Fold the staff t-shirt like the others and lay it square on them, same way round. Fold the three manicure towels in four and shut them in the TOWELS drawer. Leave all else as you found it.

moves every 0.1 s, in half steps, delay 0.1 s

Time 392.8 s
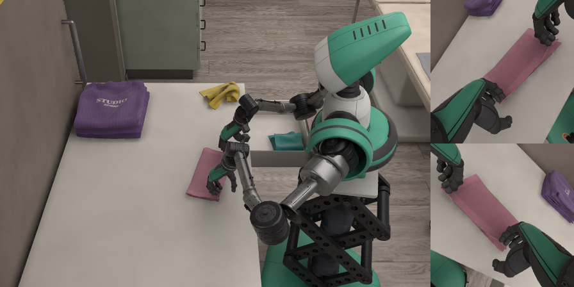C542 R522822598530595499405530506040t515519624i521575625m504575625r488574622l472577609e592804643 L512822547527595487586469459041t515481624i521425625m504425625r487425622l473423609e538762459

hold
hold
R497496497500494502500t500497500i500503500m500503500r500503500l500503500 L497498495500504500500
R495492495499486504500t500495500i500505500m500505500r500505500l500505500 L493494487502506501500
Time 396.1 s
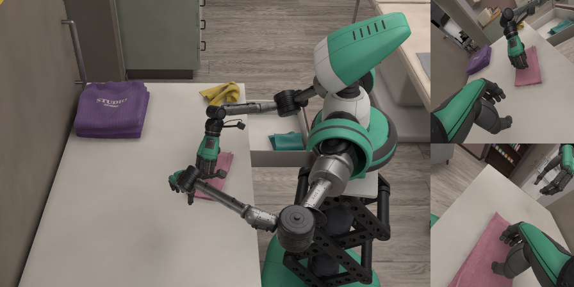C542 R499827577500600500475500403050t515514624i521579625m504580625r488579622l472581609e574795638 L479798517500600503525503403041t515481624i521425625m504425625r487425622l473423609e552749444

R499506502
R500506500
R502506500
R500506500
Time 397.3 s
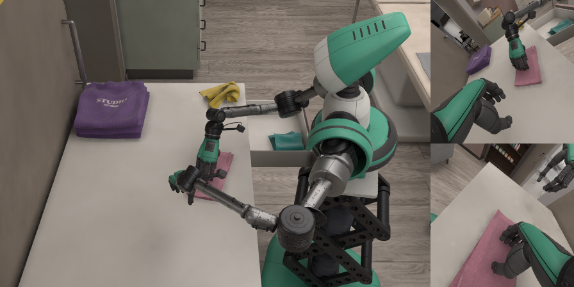C542 R499830577500600500474500403050t515514624i521579625m504579625r488579622l472581609e575796637 L479798517500600503525503403041t515481624i521425625m504425625r487425622l473423609e552749444

R500504500t500506500i500495500m500495500r500495500l500493500
hold
R500504500502498500500t500506500r500495500l500494500
R500506502t500505500i500496500m500496500r500494500l500494500
Ri500496500m500496500r500494500l500494500
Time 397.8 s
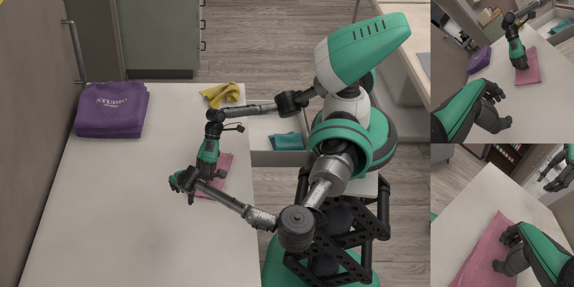C542 R499831577500600500475500403041t515519624i521576625m504575625r488574622l472574609e574796637 L479798517500600503525503403041t515481624i521425625m504425625r487425622l473423609e552749444

Rt500504500i500496500m500496500r500494500l501495500
R500506502t500505500i500496500m500496500r500494500l501495500
Ri500496500m500496500r500494500l500495500
Rt500505500i500496500m500496500r500494500l500496500
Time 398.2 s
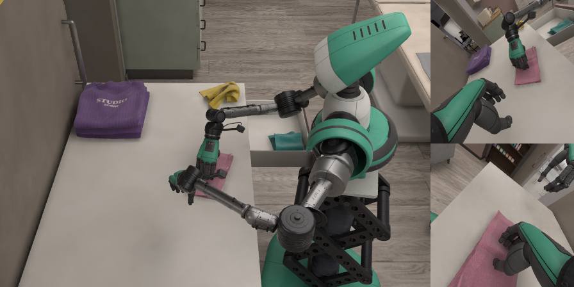C542 R499831577500600500475500403034t515522625i521572625m504571625r488566622l473567609e574796637 L479798517500600503525503403041t515481624i521425625m504425625r487425622l473423609e552749444

R500508502t500506499i500496500m500496500r500494500l500496500
Ri500496500m500496500r500494500l500495500
Rt500506500i500496500m500496500r500494499
R500506502i500495500m500496500r500494499l500496500
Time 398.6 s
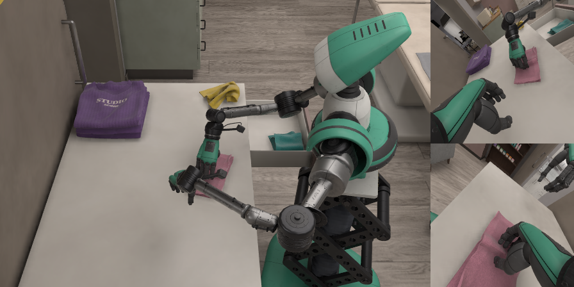C542 R499831577500600500475500403026t515526624i521568625m504566625r488559622l472561609e574796637 L480798517500600503525503403041t515481624i521425625m504425625r487425622l473423609e552749444

Rt500504500i500495500m500496500r500494500l500495500
R500508502t501506500i500495500m500496501r500495500
Rt501507500i500495500m500496501r500495500l500495500
Ri500495500m500495500r500494500l500495500
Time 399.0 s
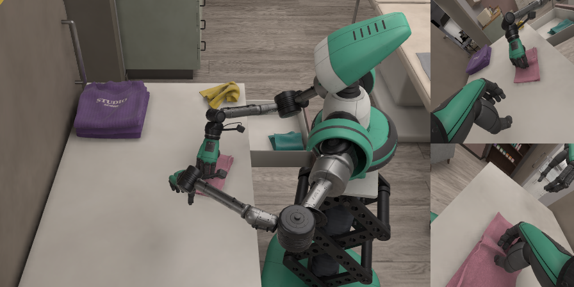C542 R499831577500600500475500403018t515529625i521563626m504562625r488553622l472556609e574796637 L480798517500600503525503403041t515481624i521425625m504425625r487425622l473423609e552749444

R500508502t500508499i500494500m500494500l500495500
R500508502t500503499i500493500m500494500r500496499l501495500
Ri500492499m500494499
R500508502i500491499m500493499
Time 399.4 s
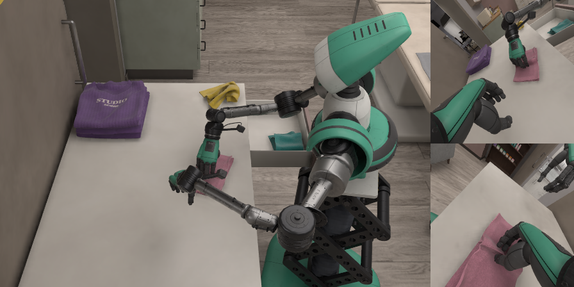C542 R499830577500600500475500403014t514530625i521559627m504558627r487548622l472550609e574796637 L480798517500600503525503403041t515481624i521425625m504425625r487425622l473423609e552749444

R501506504t501504499i500496499m500493499
Rm500493499
R501508504t502521494i499488496m501494497l500501500
Rt504536486i499480492m501491495
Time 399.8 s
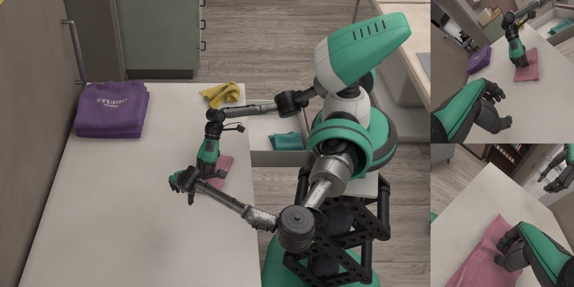C542 R499830577500600500475500403012t514529625i521557626m504554627r487547621l473549609e574796637 L479798517500600503525503403041t515481624i521425625m504425625r487425622l473423609e552749444

Rt507546476i498474487m501488492
Rt507544477i496476488
Rm501487493l500499500
Rm501486493
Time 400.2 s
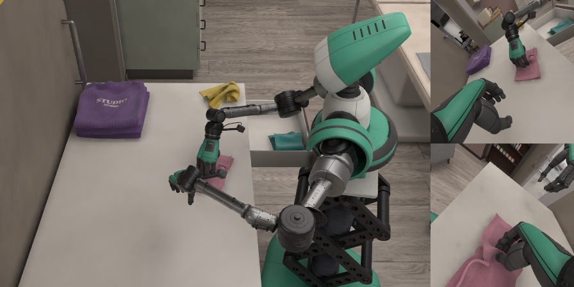C542 R499831577500600500475500403005t513534624i522553626m504555626r487548622l473549609e574796637 L479798517500600503525503403041t515481624i521425625m504425625r487425622l473423609e552749444

Ri497476488
Ri497475488
hold
Rt508543477m501485493
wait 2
Rt508544477i497475488
hold
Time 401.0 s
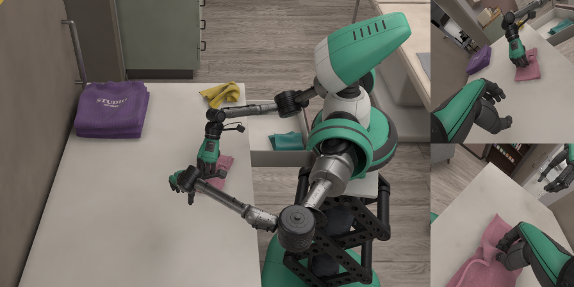C542 R499830577500600500475500403005t513534624i522553626m504555626r487548622l473548609e574796637 L480798517500600503525503403041t515481624i521425625m504425625r487425622l473423609e552749444

Rm501485493
Ri497475487m501484492
hold
R500506502
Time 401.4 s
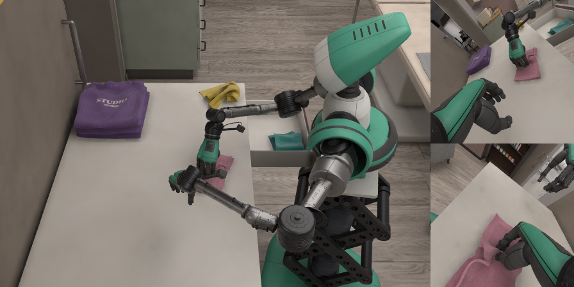C542 R499830577500600500475500403005t513533625i522552626m509554626r487548622l473548609e574796637 L479798517500600503525503403041t515481624i521425625m504425625r487425622l473423609e552749444

Rm496485493
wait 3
R500508502
hold
hold
R500496502500500500500
R500492502
R500484502
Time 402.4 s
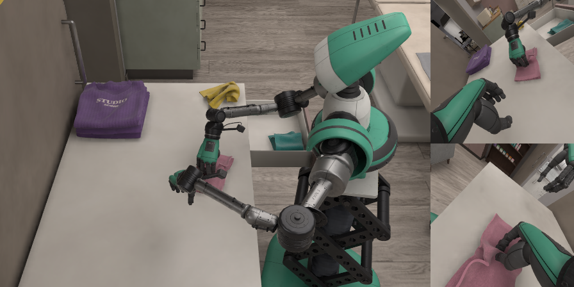C542 R499830577500600500475500403005t513533625i522552626m509554626r487548622l473548609e574796637 L479798517500600503525503403041t515481624i521425625m504425625r487425622l473423609e552749444

R500472502t508545476
R500466500
R500466500
R500466500
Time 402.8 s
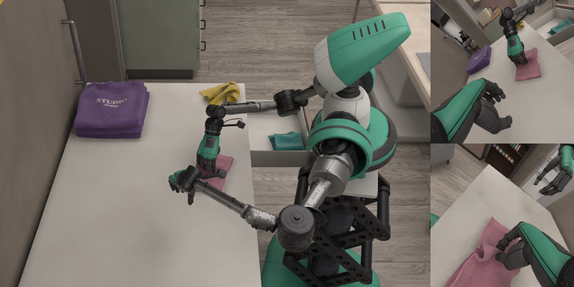C542 R499825577500600500475500403005t513534625i522552626m509554627r487548622l473548609e573795638 L479798517500600503525503403041t515481624i521425625m504425625r487425622l473423609e552749444

R498468500
R498474500
R500480500
hold
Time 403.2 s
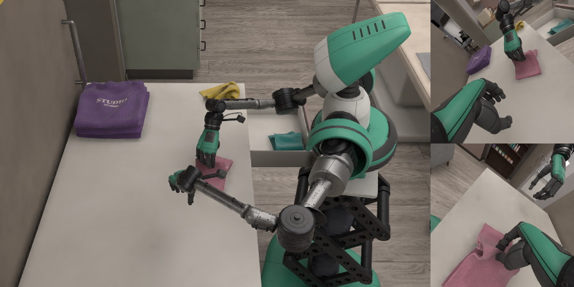C542 R499819577500600500475500403005t513534625i522552626m509554627r487548622l473548609e572793638 L479798517500600503525503403041t515481624i521425625m504425625r487425622l473423609e552749444

R500496500
hold
hold
R500486500
R502470500
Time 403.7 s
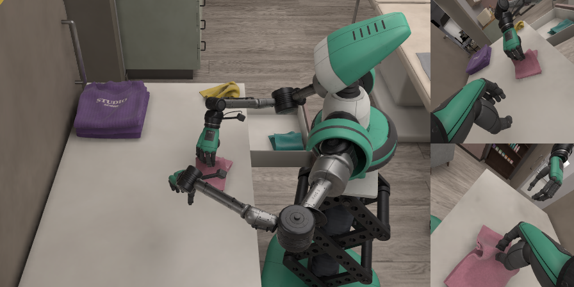C542 R499817577500600500475500403005t513534625i522552626m509554627r487548622l473548609e571792638 L479798517500600503525503403041t515481624i521425625m504425625r487425622l473423609e552749444

R502456501
R502448501500500498500
R505446505498500499500
R510450508496500501500
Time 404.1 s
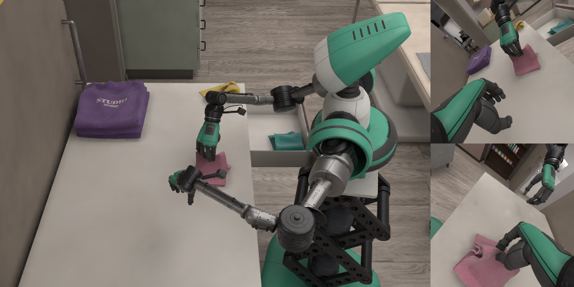C542 R499809577500600500475500403005t513534625i522552626m509554627r487548622l473548609e569790639 L479798517500600503525503403041t515481624i521425625m504425625r487425622l473423609e552749444

R521458519496498501500
R532464529496498501500
R536476536494498501500
R537490538496498499500
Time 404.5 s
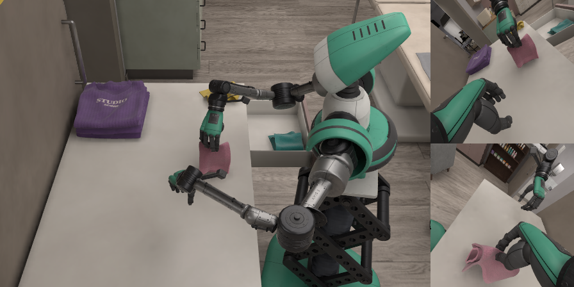C542 R503800581499600497476497403005t513534625i522552626m509554627r487548622l473548609e570789643 L479798517500600503525503403041t515481624i521425625m504425625r487425622l473423609e552749444

R535496541496498499500
R536498542496498499500i497474487
R532500537
R523500527498498500500
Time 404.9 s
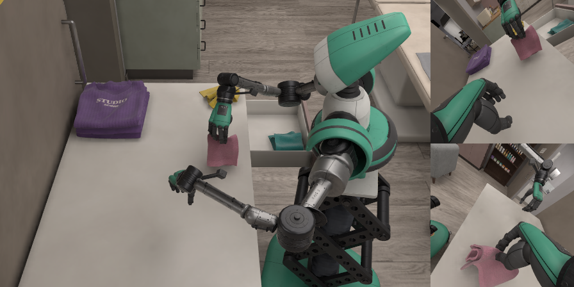C542 R511798589499600494477493403005t513534625i522553626m509555627r487548622l473548609e578792650 L479798517500600503525503403041t515481624i521425625m504425625r487425622l473423609e552749444

R512498515
hold
hold
hold
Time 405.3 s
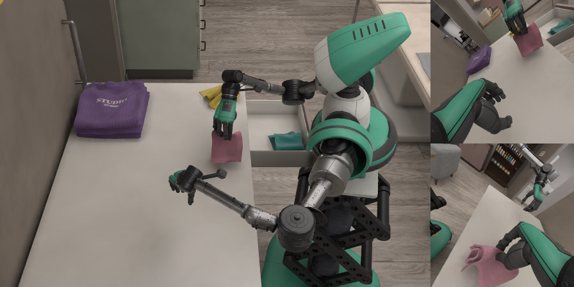C542 R514798593498600493478492403005t513534625i521553626m509555627r487548622l473548609e582792652 L479798517500600503525503403041t515481624i521425625m504425625r487425622l473423609e552749444

hold
hold
hold
hold
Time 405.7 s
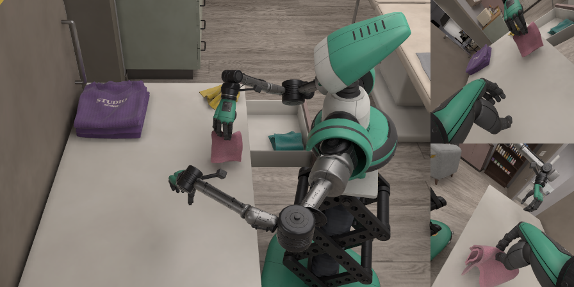C542 R514798593499600493478493403005t513534625i521553626m509555627r487548622l473548609e582792652 L479798517500600503525503403041t515481624i521425625m504425625r487425622l473423609e552749444

hold
hold
hold
hold
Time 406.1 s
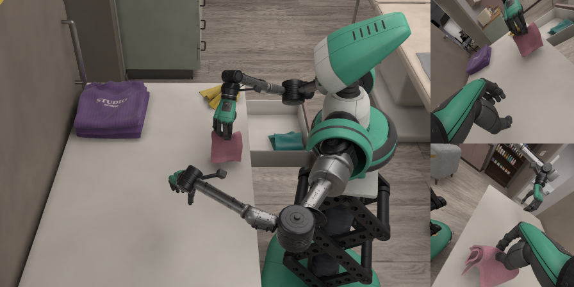C542 R514798593499600493478493403005t513534625i521553626m509555627r487548622l473548609e582792652 L479798517500600503525503403041t515481624i521425625m504425625r487425622l473423609e552749444

hold
hold
hold
hold
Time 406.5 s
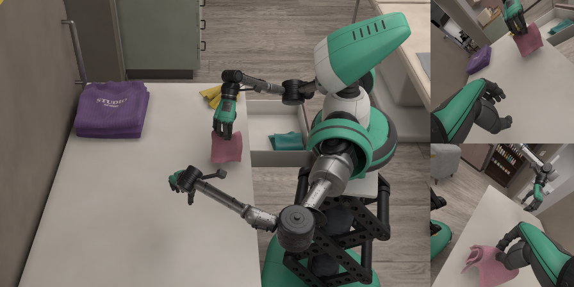C542 R514798593499600493478493403005t513534625i521553626m509555627r487548622l473548609e582792652 L479798517500600503525503403041t515481624i521425625m504425625r487425622l473423609e552749444

hold
hold
hold
hold
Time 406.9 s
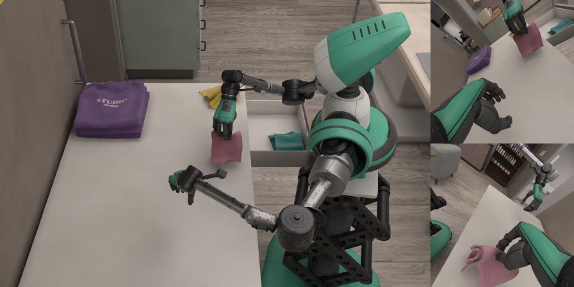C542 R514798593499600493478493403005t513534625i521553626m509555627r487548622l473548609e582792652 L479798517500600503525503403041t515481624i521425625m504425625r487425622l473423609e552749444

hold
hold
hold
hold
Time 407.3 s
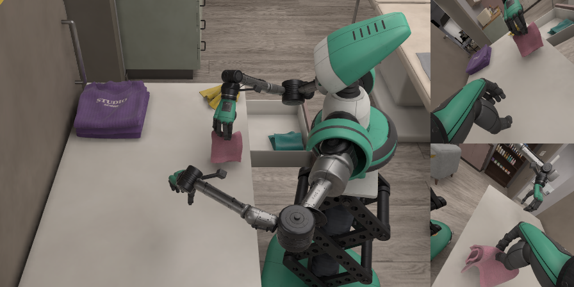C542 R514798593499600493478493403005t513534625i521553626m509555627r487548622l473548609e582792652 L479798517500600503525503403041t515481624i521425625m504425625r487425622l473423609e552749444

hold
hold
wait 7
R502500501
R509500510502502500500
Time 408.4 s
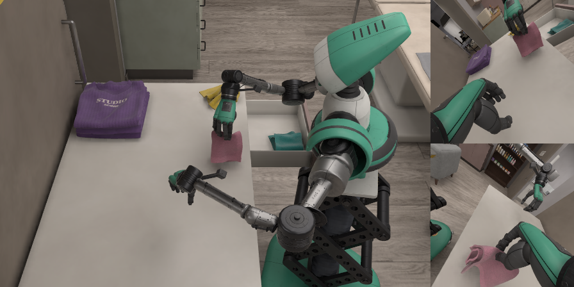C542 R514798593499600493478493403005t513534625i521553626m509555627r487548622l473548609e582792652 L479798517500600503525503403041t515481624i521425625m504425625r487425622l473423609e552749444

R518500522502506500500
R532500537502508500500
R541500547502510500500
R544500553504512499500
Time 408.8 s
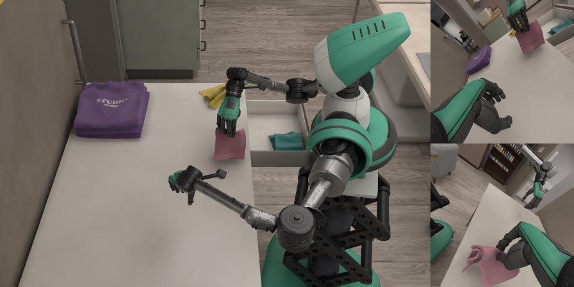C542 R519798599499600494474494404005t513534625i521552626m509555627r487548622l473548609e586793656 L479798517500600503525503403041t515481624i521425625m504425625r487425622l473423609e552749444

R543502553503512497500
R541504554503512497500
R541504554503512497500
R541504556503512497500
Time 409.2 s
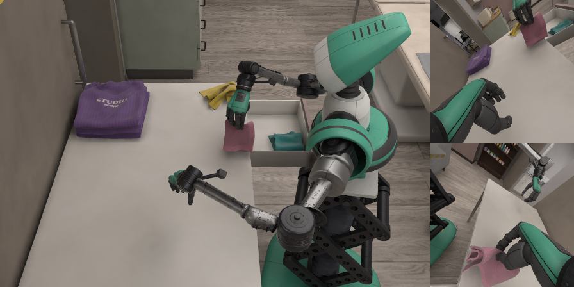C542 R528799610499600496465496406004t512534625i521552626m510555627r487548622l473548609e599792663 L479798517500600503525503403041t515481624i521425625m504425625r487425622l473423609e552749444

R541504556504512499500
R539504556504512499500
R537504557503514497500
R535506557503516497500e561486513
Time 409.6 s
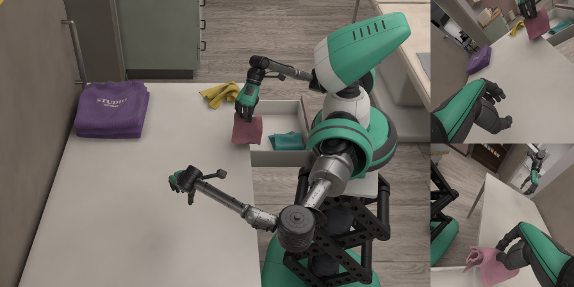C542 R537800622500600499457499410004t512534625i521552626m510555627r487548622l473548609e613789670 L479798517500600503525503403041t515481624i521425625m504425625r487425622l473423609e552749444

R535506557505518497500
R536506559507520494500
R534506561506524492500
R532508562506524492500
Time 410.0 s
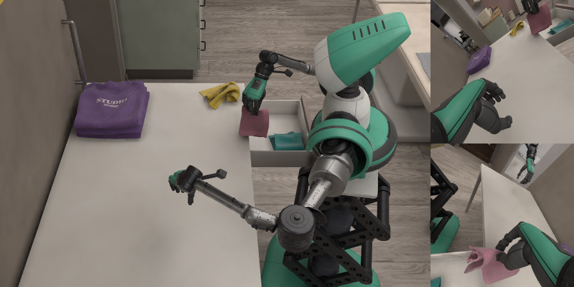C542 R544801634502600502444503417004t511534625i521551626m510554627r487548622l473548609e627786672 L479798517500600503525503403041t515481624i521425625m504425625r487425622l473423609e552749444

R532508562506524492500
R532510562506526492500
R532510562505526495500
R530510562507524494500
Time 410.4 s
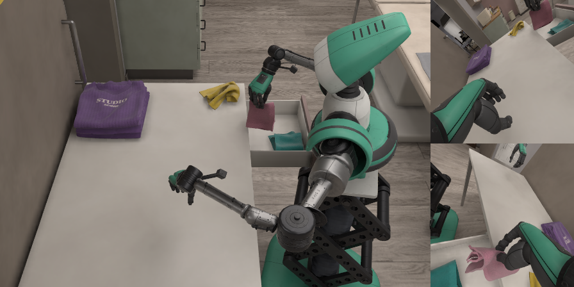C542 R551803647507600504430508429004t510534624i521551626m510555627r487549622l473548609e638785670 L479798517500600503525503403041t515481624i521425625m504425625r487425622l473423609e552749444

R530512562506524492500
R530512560506526492500
R531512558506526492500t511544477
R531514556506524492500
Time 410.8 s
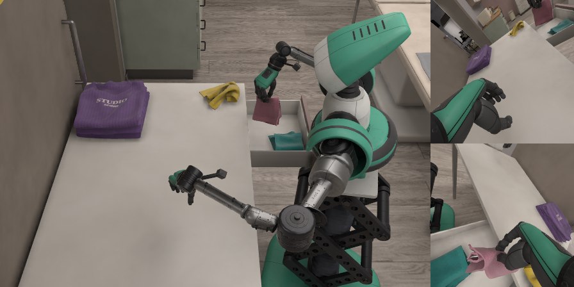C542 R558805660513599506419514444004t509534624i521550626m510554627r487549622l473548609e645787666 L479798517500600503525503403041t515481624i521425625m504425625r487425622l473423609e552749444

R530516554506524492500
R532516554506524492500
R532516552506524492500
R533518547506524490500
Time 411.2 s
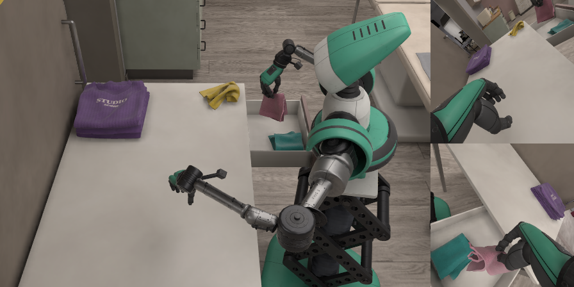C542 R564808672519598507411520460003t508534624i521550625m510554627r487550623l473548609e650788662 L479798517500600503525503403041t515481624i521425625m504425625r487425622l473423609e552749444

R534522543505524486500r502493496
R537528540504522484500
R541532539504522483500
R544536536504522483500
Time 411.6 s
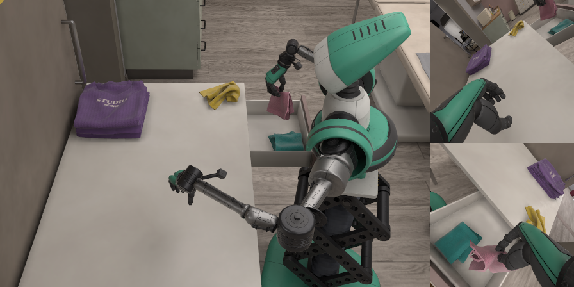C542 R572814681529596506407530476003t507533624i521549625m510554627r487548622l473548609e654788660 L479798517500600503525503403041t515481624i521425625m504425625r487425622l473423609e552749444

R546540534502522485500r501495498
R547542529502522485500
R546542527504522484500
R539534523505518486500
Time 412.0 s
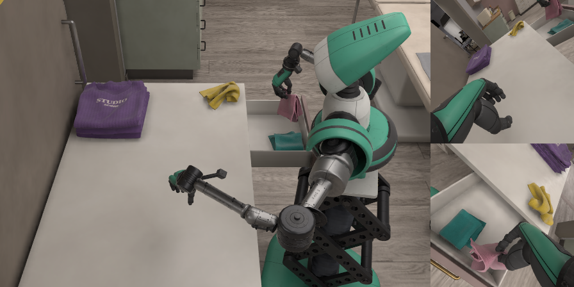C542 R582822688540591502409540492003t507533624i521548625m510554626r487548622l473548609e657788657 L479798517500600503525503403041t515481624i521425625m504425625r487425622l473423609e552749444

R527526516503514489500
R514514507t514545477i498479489
hold
Rr501494497
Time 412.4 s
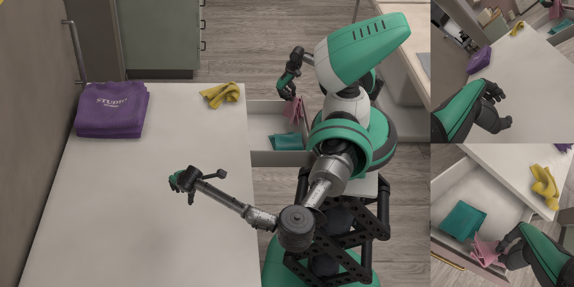C542 R587827691546589499411546501002t506533624i521548625m510554626r487548622l473548609e659787656 L479798517500600503525503403041t515481624i521425625m504425625r487425622l473423609e552749444

R500498500
hold
hold
hold
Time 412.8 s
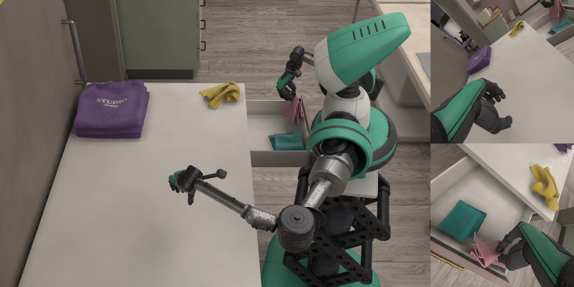C542 R587827691546589500411546501002t506533624i521548625m509554626r487548622l473548609e660787656 L479798517500600503525503403041t515481624i521425625m504425625r487425622l473423609e552749444

hold
hold
hold
hold
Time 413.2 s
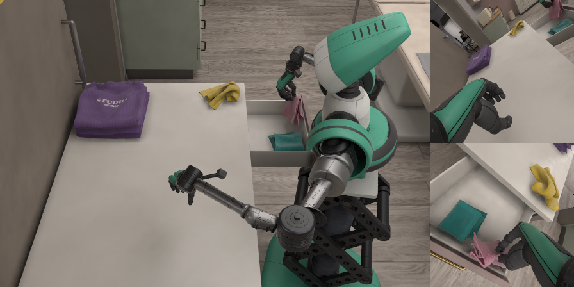C542 R587827691546589500411546501002t506533624i521548625m509554626r487548622l473548609e660787656 L479798517500600503525503403041t515481624i521425625m504425625r487425622l473423609e552749444

hold
hold
hold
R504508501500500498500
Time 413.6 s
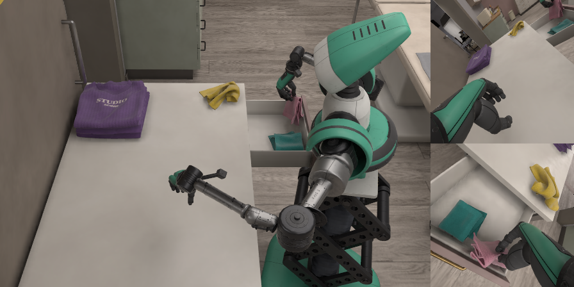C542 R587827691546589500411546501002t506533624i521548625m509554626r487548622l473548609e660787656 L479798517500600503525503403041t515481624i521425625m504425625r487425622l473423609e552749444

R508518500
R511528501501500496500
R511534501500500494500
R506538499500500492500
